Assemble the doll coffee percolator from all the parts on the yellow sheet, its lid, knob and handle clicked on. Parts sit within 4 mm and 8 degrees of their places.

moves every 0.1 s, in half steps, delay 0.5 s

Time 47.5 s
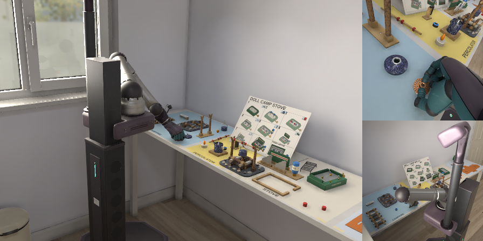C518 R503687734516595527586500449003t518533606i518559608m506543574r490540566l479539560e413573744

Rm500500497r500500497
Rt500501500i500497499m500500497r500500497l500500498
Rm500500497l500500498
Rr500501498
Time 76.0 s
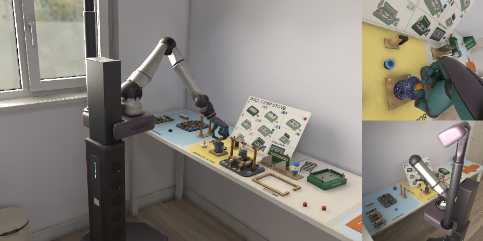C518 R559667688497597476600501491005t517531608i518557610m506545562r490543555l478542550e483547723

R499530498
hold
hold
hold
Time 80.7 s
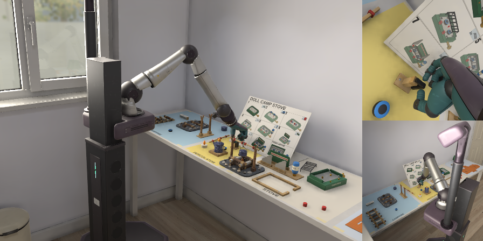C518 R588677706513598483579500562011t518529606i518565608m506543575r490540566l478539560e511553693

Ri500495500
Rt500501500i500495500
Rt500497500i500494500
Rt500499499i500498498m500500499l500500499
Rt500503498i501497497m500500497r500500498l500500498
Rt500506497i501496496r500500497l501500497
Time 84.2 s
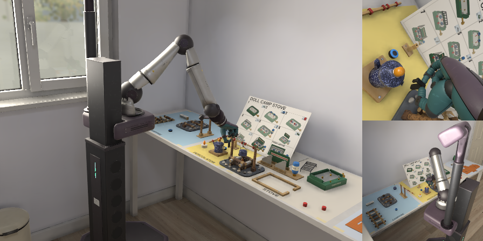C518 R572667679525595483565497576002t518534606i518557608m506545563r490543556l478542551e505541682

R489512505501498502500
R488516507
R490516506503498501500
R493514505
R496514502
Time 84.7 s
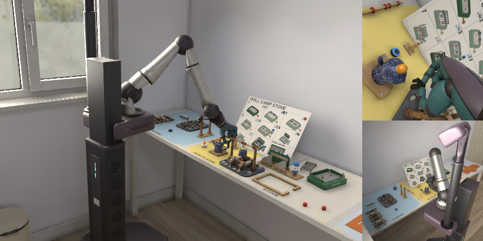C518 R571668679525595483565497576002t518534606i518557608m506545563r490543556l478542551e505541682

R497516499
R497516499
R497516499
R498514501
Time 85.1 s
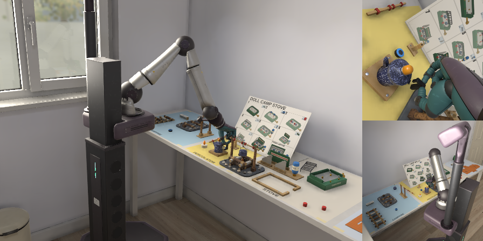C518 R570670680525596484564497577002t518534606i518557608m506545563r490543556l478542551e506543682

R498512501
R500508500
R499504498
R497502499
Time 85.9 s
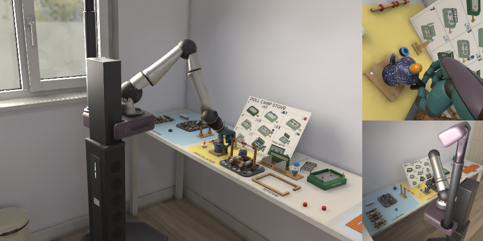C518 R570675680525596484564496577002t518534606i518557608m506545563r490543556l478542551e509546683

Rt500502499i500496498
Rt500499500i500499500
Rt500498500i500502500
Rt500495502i500504500
Rt500496501
Rt500498500i499504500m500500501r500499501l500500501
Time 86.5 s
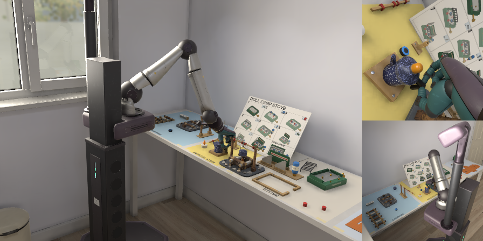C518 R569675680525596484564496577002t518534606i518557608m506545563r490543556l478542551e509546683

Rt500501499m500499505r500498504l500499504
Rm500498507r500499503l500499503
R497494499t500501500m500498507r500498506l501498505
R497488499m500500506r500499504l500500503
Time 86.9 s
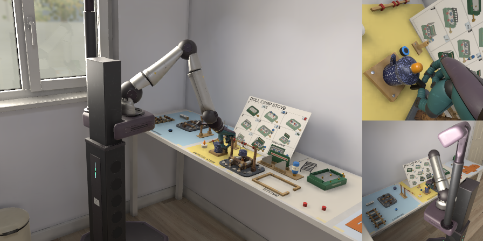C518 R569675680525596484564496577007t517530607i518561608m506545563r490543556l478542551e509546683

R498482501m500501504r500500504l500500503
R496482502m500501503r500500502l500500502
R496484502r500500502
Rr500500502
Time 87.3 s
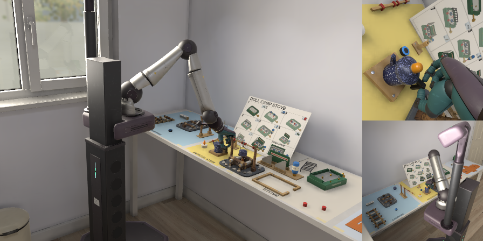C518 R569675680525596484564496577007t517531606i518563608m506543569r490541560l478540555e509546683

Rr500500502l501500501
hold
Rr500499501
Rl500499501
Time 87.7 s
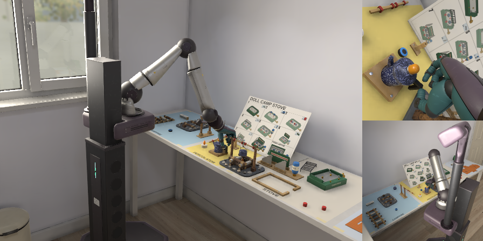C518 R569673680525596484564496577007t517531606i518563608m507543574r490541564l478540558e507544683

Rt500505500i501495500
R496496502504506505500
R493494503509512511500i501495500
R491492506513520516500i500495500
R490494506516524519500t500501500i500495500
R490496506517526521500t500501500i500495500
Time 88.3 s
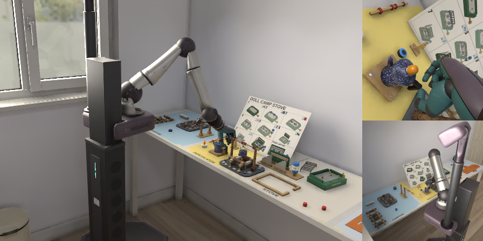C518 R569672680525596484564496577006t518532606i518563608m507543574r490540566l479539560e507544683

R491498504517528521500t500502500i501495499
R493498503516526519500t500503500
R494500502516524517500t500503500
R496500502t500504500i500499500
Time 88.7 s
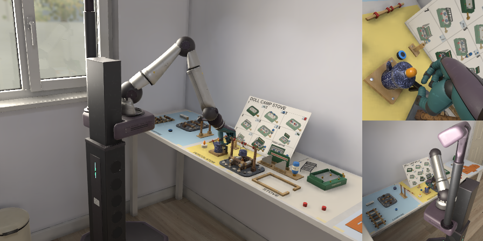C518 R568671681516598488571497571000t518536606i519556608m507543574r490540566l478539560e506542680

R496500502t500504500
R496502500t500502498i500497498
R497504499501502502500t500502498m500500498r500500498l500501498
R497506499m500500497r500500497l501500497
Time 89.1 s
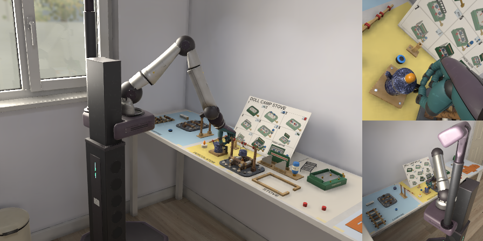C518 R566672682504600496581499559000t518538607i519552608m507543574r490540566l479539560e506541676

R497508499m500500497r500500497l501500497
R496510502m500500497r500500497l501500498
R496512502m500500497r500501498l500501498
R494514502r500501498
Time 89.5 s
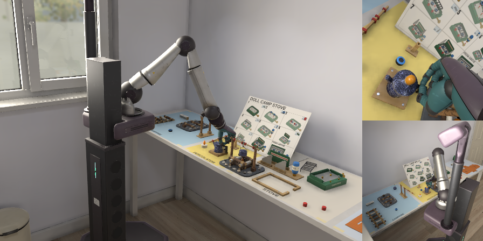C518 R566672683501600499583500556000t517540606i519551608m507543573r490540566l478539559e507542675

R492518501t502511494i502491495
R490522502t503519488i503484489m500500499r500501498l500500499
R490526502t504523484i505480485m500500497r500501497l500501498
R488530503t504522485
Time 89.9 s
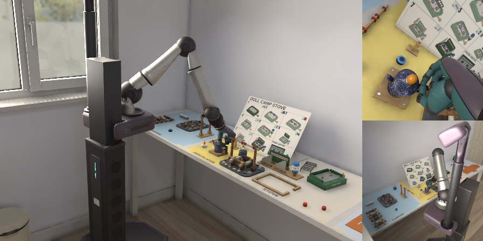C518 R566673683501600499583500556000t517540606i519551607m507544569r490540562l479540556e507542675

R488532503m500500497r499501497l500501498
Rm500501498l500501498
Rt504522486m500501498r499501498
Ri504480486r500501498
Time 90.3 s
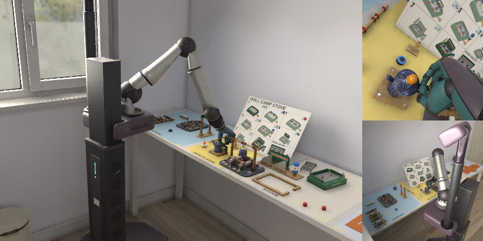C518 R566674683502600499583499556000t517541604i520551606m507544567r490541560l479540554e508543676

Rm500501499l500500499
hold
Rm500500499
R490520502
R496504500
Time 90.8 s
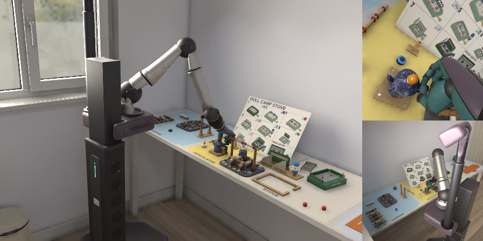C518 R566674683502600500583498555000t517541604i520551605m507545563r490543556l478542551e508543676

R497494499
hold
hold
Rt504522484i505480484
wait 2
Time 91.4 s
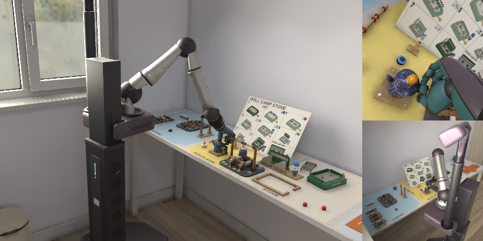C518 R566674683501600499583500556000t517541605i520551606m507545563r490543556l478542551e508543675

R498488496t504518486i504483486m500500501r500500501l500500501
R498476496t501503496i501499496m500500504r500499504
R498458496t499483501i497519501m499499509r500498508l501499504
R496444500t498477502i496526501m499501508r500499506l501498505
R487424499m500500506
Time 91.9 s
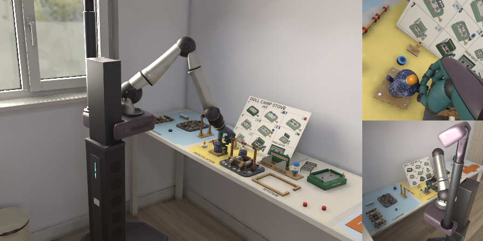C518 R566673683501600499583500556000t517541606i519551607m507545563r490543556l478542551e507542675

R477408496t499487502m500499504r500500502
R465400493t500495499m500499503r500500502l500500502
R456400492t500498499
R454412493t501499499r500500502l500500502
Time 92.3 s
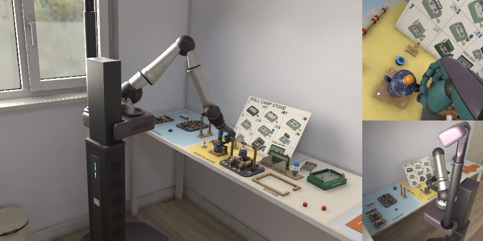C518 R566669683501600499583500556002t517535606i519559607m506544569r490541561l478541554e504539674

R458426493r500499501
R472452494r500499501
hold
R493490499l501499501
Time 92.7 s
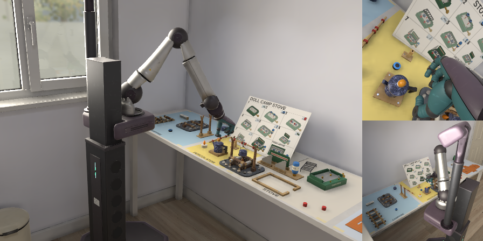C518 R562655682501600499583500556028t516517607i516577608m506544574r490541564l478540557e492528673

hold
hold
hold
hold
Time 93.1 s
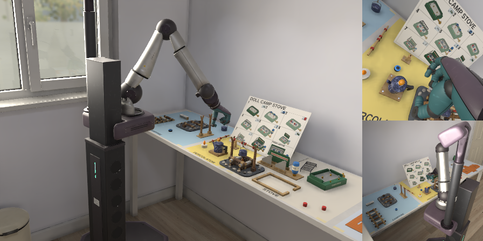C518 R556644681501600499583500556029t516517607i516577608m506544574r490540566l478540559e482522673

hold
hold
hold
hold
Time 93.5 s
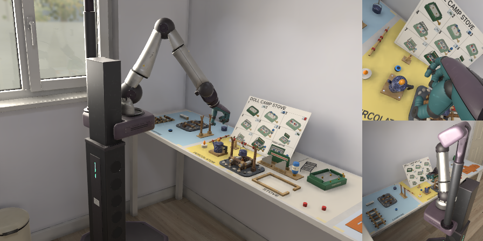C518 R556643681501600499583500556029t516517607i516577608m506544574r490540566l479539560e481522673

hold
hold
hold
hold
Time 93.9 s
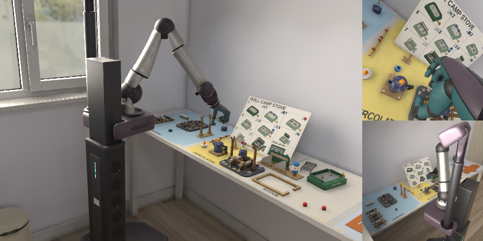C518 R556643681501600499583500556029t516517607i516577608m506544574r490540566l479539560e481522673

hold
hold
hold
hold
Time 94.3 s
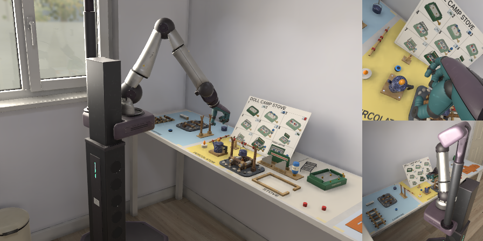C518 R556643681501600499583500556029t516517607i516577608m506544574r490540566l479539560e481522673

done
